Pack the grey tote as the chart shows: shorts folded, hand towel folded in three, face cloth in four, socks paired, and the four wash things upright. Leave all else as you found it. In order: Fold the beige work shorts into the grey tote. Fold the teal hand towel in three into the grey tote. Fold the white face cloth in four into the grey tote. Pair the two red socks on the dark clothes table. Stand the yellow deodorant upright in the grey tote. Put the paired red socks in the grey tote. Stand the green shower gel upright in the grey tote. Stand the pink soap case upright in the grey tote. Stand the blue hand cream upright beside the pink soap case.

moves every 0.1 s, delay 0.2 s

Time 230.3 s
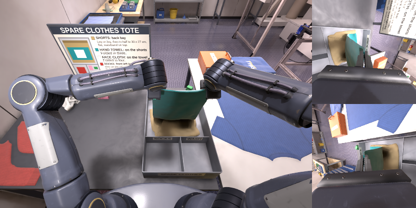C549 R562608363524578557500559419003e573534260 L501608363500580560500440580003e424567315 E500549

hold
hold
L500499499
hold
hold
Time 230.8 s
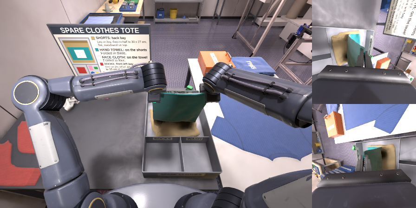C549 R562611362524580555500557418003e572534261 L501611362500582557500443582003e424568315 E500549

hold
hold
hold
hold
hold
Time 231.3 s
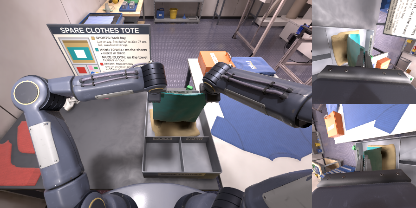C549 R562611362524580555500557418003e572534261 L501611362500582557500443582003e424568315 E500549

hold
hold
hold
hold
hold
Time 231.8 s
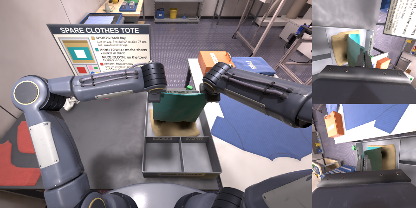C549 R562611362524580555500557418003e572534261 L501611362500582557500443582003e424568315 E500549

hold
R499499492 L500499493499500500500
R500498486499500500500 L500498487498500500500
R500497484498500500500 L500497483
R500498485497500500500 L500498484498499500500
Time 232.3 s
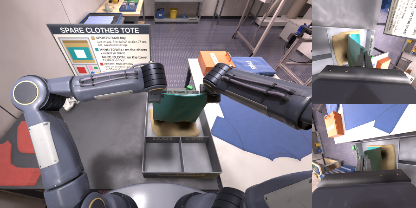C550 R562611360524580555500557418003e573534260 L501611360500582557500443582003e424568315 E500549

R499499485 L499498485497500500500
R500498484498500500500 L500498485e499499499
R500497484498500500500 L500498484498500500500e499499499
R500498484498500500500 L500498484498499500500e500498498
R500499484498500500500 L500498484498500500500e500497497
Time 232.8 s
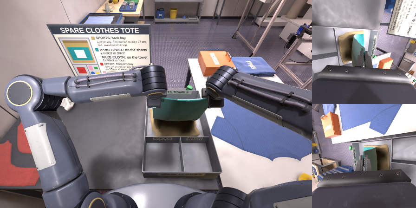C549 R562610353524582552500554416003e578536255 L501610353500584554500446584003e423566313 E500549

R500498485498500500500 L499498485498500500500e499497497
R500498485497500500500 L499498485497500500500e499498498
R499498486 L500498485e500498498
R499499490 L500499490
hold
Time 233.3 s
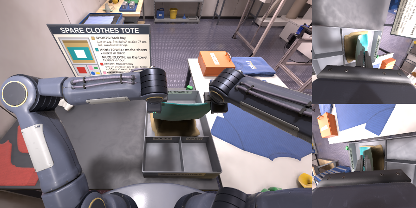C549 R562609345524584549500550414003e583537250 L501609345500586550500450586003e423564312 E500549

hold
hold
R500499499
hold
hold
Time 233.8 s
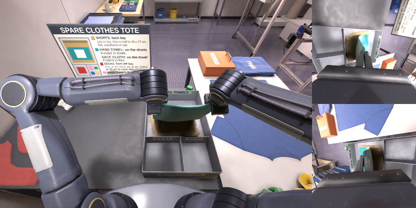C549 R562609343524584549500550414003e584538249 L501609343500587550500450587003e423563311 E500549

hold
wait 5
R500498494501500500500 L499498494501500500500
R500497489502500500500 L499497489502500500500
R500496486503500500500 L500496486503500500500
R500496486 L500496486503500500500
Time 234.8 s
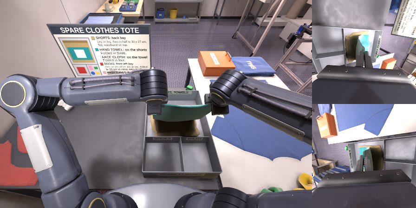C549 R562609343524584549500551414003e585538248 L501609343500586551500449586003e423563311 E500549

R500496487502500499500 L500496486502500500500
R499497487503500499500e515508492 L500496487502500500500
R499496486503500500500 L500497487502500500500
R500496486503500500500 L500497486503500500500e501496497
R500496487 L499496486503500500500
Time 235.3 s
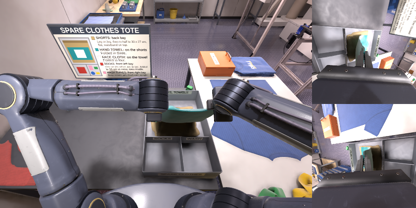C549 R562607336524581554500555417003e592542243 L501607336500584555500445584003e423560308 E500549

R499497488502500500500 L499496487503500500500
R499498492 L499498492
R500499496
hold
hold
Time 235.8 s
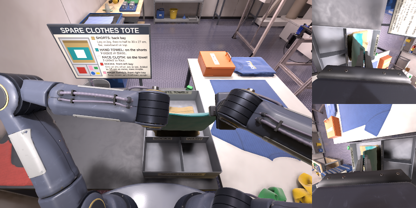C549 R562606331524579557500558419003e598546239 L501606330500581559500441581003e423557305 E500549

hold
R500499499501500500500
hold
R499496508501500500500 L500496508501500500500
R499491520502500500500 L500491520503500500500
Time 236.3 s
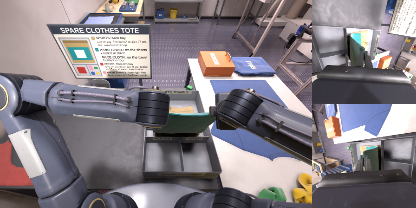C549 R562606330524579557500559419003e598546239 L501606330500581559500441581003e423557305 E500549

R499489528504500500500 L499489528504500500500e499505504
R499488529504500500500 L499488529504500500500e499506505
R499487528504500500500 L499488527504500500500e500504504
R500487526504500500500 L499487526504500500500
R500487525505500500500 L499487526504500500500
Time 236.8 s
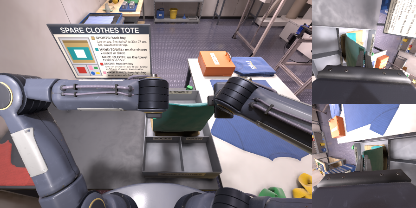C549 R562602341524576560500562421003e592542243 L501602341500578562500438578003e423559307 E500549

R500487525504500500500 L500487525504500500500
R500486524504500500500 L500487523504500500500
R500486523504500500500 L500486523504500500500e502503504
R499485521504500500500 L499485522504500500500e503504505
R499484521504500500500 L499485521504500500500e503502504
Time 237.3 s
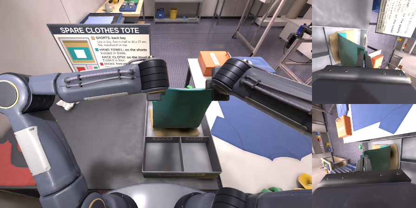C549 R562595356524572565500567426003e584538249 L501595356500575567500433575003e424559308 E500549

R500484521504500499500 L499484521504500500500e504501503
R500485520503500500500 L500484520504500500500e504501503
R499484519503500500500 L500484519504500500500
R499484519504500500500 L500484519504500500500
R499485518504500500500 L499485518504500500500
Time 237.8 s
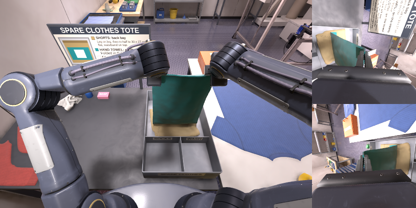C549 R562588368524568569500571430003e577535255 L501588368500570571500429570003e426561310 E500549

R500486517504500500500 L500486517504500500500
R500487516504500500500 L500488515503500500500
R500488515504500500500 L500489515503500500500
R500489514 L499489514503500499500e504504505
R499491513 L499490513
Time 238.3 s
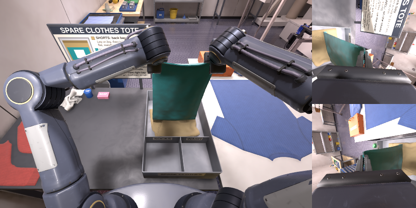C549 R562580378524564573500575434003e572534261 L501580378499566575500425566003e429560311 E500549

R499491513502500500500 L499492513502500500500
R500492512 L500492512
R500492511 L500492511502500500500
R500493510501500500500 L500493510502500500500
R500493510502500499500 L499494510502500500500
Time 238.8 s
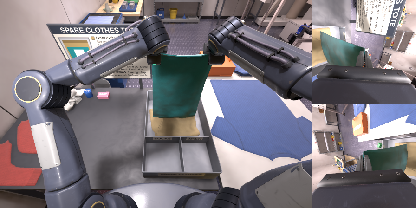C549 R562575386524562575500577436003e567534266 L501576386500564577500423564003e432562313 E500549

R499494509 L499494509
R499495508501500500500 L499494508501500500500
R500495508502500500500 L500495507502500500500
R500497505 L500497504
L500498501
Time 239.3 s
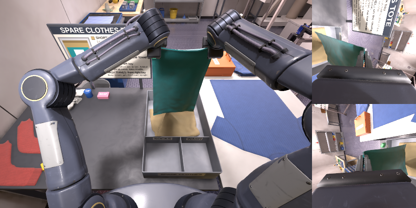C550 R562573392524561576500578438003e564535270 L501573392500562578500422562003e434562314 E500549

hold
hold
hold
hold
hold
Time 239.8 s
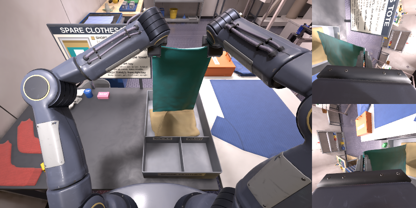C550 R562572393524559577500579439003e564535271 L501572393500561579500421561003e435562314 E500549

hold
hold
hold
hold
hold
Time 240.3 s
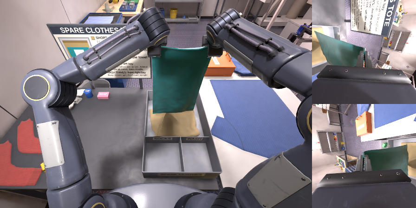C550 R562572393524560577500579439003e564535271 L501572393500561579500421561003e435562314 E500549

hold
hold
hold
R500504498 L500504499
R500509498 L500509499e497506504
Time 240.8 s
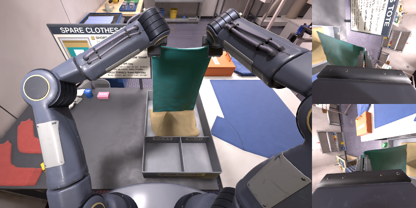C550 R562572393524560577500579439003e564535271 L501572393500561579500421561003e435562314 E500549

R499510499 L499511499
R499510499 L499511498
R500509499 L499509498500500500500
R500508498 L500508498
R500508494499500500500 L500508494499500500500
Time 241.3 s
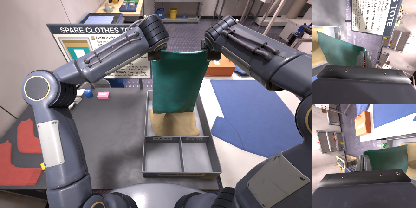C550 R562577393524559577500579439003e564535271 L501577393500561579500421561003e433564315 E500549

R500507489 L500508489
R500507481499500500500 L500506482499500500500
R500506476498500500500 L500506477498500500500e493499497
R500506475 L499506475e493499497
R500508477498500500500 L499508477498500500500
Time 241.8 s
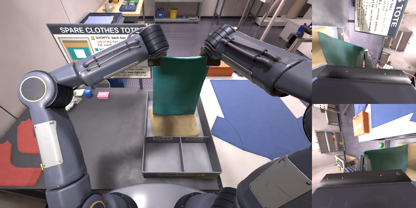C550 R562581389524560576500578438003e565534268 L501581389500562578500422562003e431563314 E500549

R499509480497500500500 L499509479497500500500
R500509482497500500500 L500509482497500500500
R500510483497500500500 L500510484497500500500
R500511484496500500500 L500512484496500500500
R499512484496501500500 L500512484496500500500
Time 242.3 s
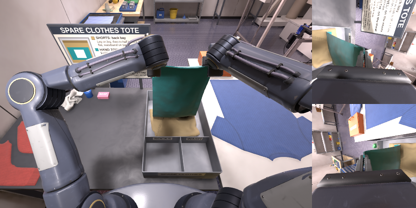C549 R562586378524564573501575434003e571534261 L501586378500566575500425566003e427562312 E500549

R499513484496501500500 L500513484496500500500e497503502
R500513485496500500500 L500513485496500500500e497504503
R500514486496499500500 L500514486496500500500e498504502
R500514487496500500500 L500514487496500500500
R499514487496500500500 L499514488496500500500
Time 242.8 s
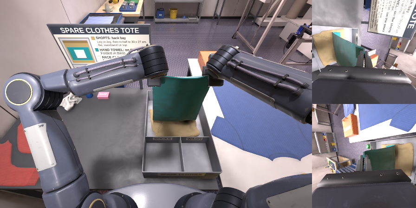C549 R562593370524569568500570429003e574535258 L501593370500571571500429571003e425563312 E500549

R499514488496500500500 L499514489496500500500
R500514489496500500500 L500514488496500500500
R500514489496500500500 L500514489496500500500
R500514489496500500500 L500514490496500500500
R500515490495500500500 L500515490495500500500e499507506
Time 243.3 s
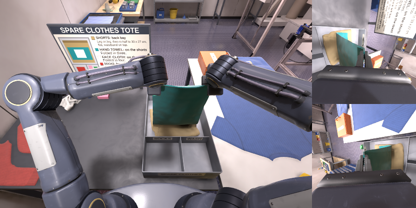C549 R562601364524574563500565424003e575535257 L501601364500576565500435576003e424564312 E500549

R500516490495500500500 L499516490495500500500
R500516491496500500500 L499516491496500500500
R500514492496500500500 L500515492496500500500
R499509495 L500509495
hold
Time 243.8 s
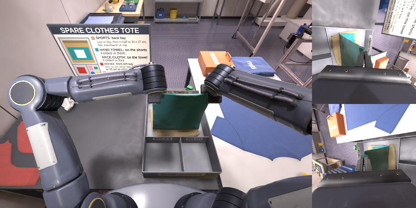C549 R562610359524578557500559419003e575535258 L501610359500581559500441581003e423567314 E500549

hold
hold
R500499500
R500503505498500500500 L500503505498500500500
R500508511496500500500e482498516 L499508511495500500500
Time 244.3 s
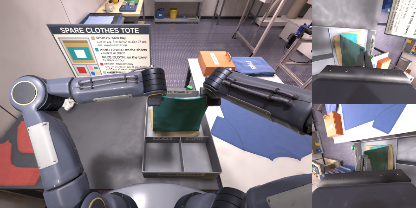C549 R562612358524580555500557418003e574535259 L501612358500582557500443582003e423567315 E500549

R500510514495500500500 L499511514494500500500
R499510514495500500500 L499510514495500500500
R500510512495500500500 L500509513496500500500e504512510
R500510512495500500500 L500510513495500500500
R500510513495500500500 L500511513495500500500
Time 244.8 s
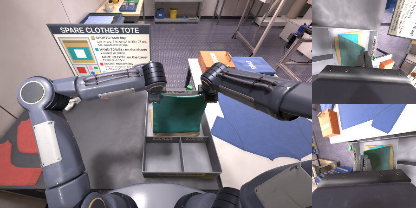C549 R562616364524583550500551414003e567534266 L501617364500586551500449586003e425571318 E500549

R500511513495500500500 L500511513495500500500
R500511512496500500500 L500511512496500500500
R500511511497500500500 L500511511497500500500
R499511512497500500500 L500511511497500500500
R499511512497500500500 L499510512497500500500
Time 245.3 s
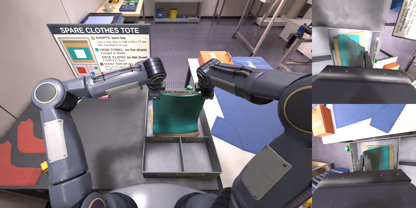C550 R562622372524588542500543410003e561536278 L501623372500590543500457590003e427577322 E500549

R500511511497500500500 L499511512497500500500
R500511511497500500500 L500511511497500500500e505512507
R500511511497500500500 L500512510497500500500e505514508
R500512511497500500500 L500512511497500500500
R500512511497500500500 L500512511497500500500
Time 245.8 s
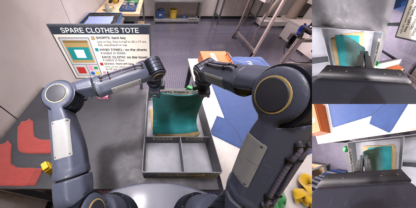C550 R562629379524590537500538407003e557540288 L501629378500593538500462593003e429582325 E500549

R500512511497500500500 L500512511497500500500
R500512510497500500500 L499512511497500500500
R500512511 L499512511
R500512512498500500500 L500512512498500500500
R500512513 L500512513
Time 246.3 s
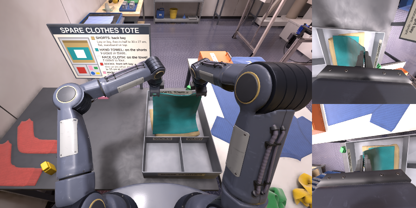C550 R562636385524592531500532405003e555545297 L501636385500595532500468595003e433587328 E500549

R500513514499500500500 L500513514499500500500
R499513514499500500500 L499513514499500500500
R500513513 L500513513e509515506
R500514512499500500500 L500514512499500499500
R500514508499500500500 L500514508
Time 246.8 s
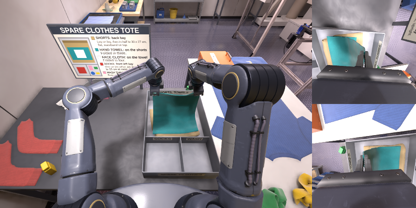C550 R562643393524593528500529404003e553552306 L501644393500596529500471596003e437592331 E500549

R500514504 L499514504
R500515498504500500500 L499515498503500501500
R500515494507500500500 L500515494506500500500
R500508494 L500509494505500500500
R499502497
